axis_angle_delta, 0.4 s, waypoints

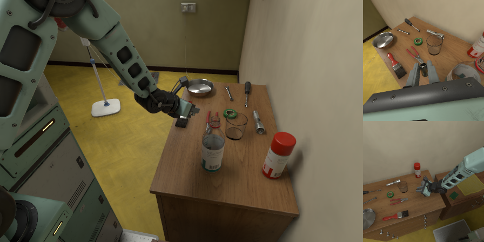R 523 411 226, 49 64 -60, 82 -58 5, 20. Camera 607 -198 679, -16 75 -64, 98 19 -3

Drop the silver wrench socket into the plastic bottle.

position: 3.8 -4.1 6.4; rotation: 0.83 -0.54 -0.13 25.9; gripper: 1.4
